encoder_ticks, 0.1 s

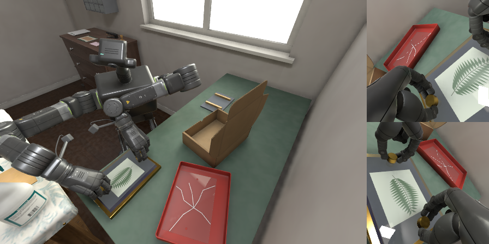R joints 122 53 -89 93 114 -69 -24, 570 -200 34, 0 0 -100, 45 89 0, 20, tips 14 27 124, 24 63 126, 6 62 126, -10 41 66, -21 39 59. L joints 139 4 -99 102 88 -96 117, 483 -46 32, 0 1 -100, -92 -40 0, 20, tips 15 -27 124, 24 -62 126, 6 -62 125, -10 -40 66, -21 -39 59. Torso joints 107. Base. Camera 934 -32 605, -67 28 -68, 40 92 -1
3440,2655,1034,3103,3349,1266,1774,20,14,27,124,24,63,126,6,62,126,-10,41,66,-21,39,59,3632,2094,926,3204,3047,958,3378,20,15,-27,124,24,-62,126,6,-62,125,-10,-40,66,-21,-39,59,107,0,0,2048

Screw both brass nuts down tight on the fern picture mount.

3506,2682,971,3225,3152,1325,2189,2,16,45,120,22,57,123,6,56,122,-10,41,63,-21,39,57,3608,2193,951,3291,2969,1102,3129,3,16,-45,120,23,-56,123,6,-59,123,-10,-40,64,-21,-39,57,107,0,0,2048
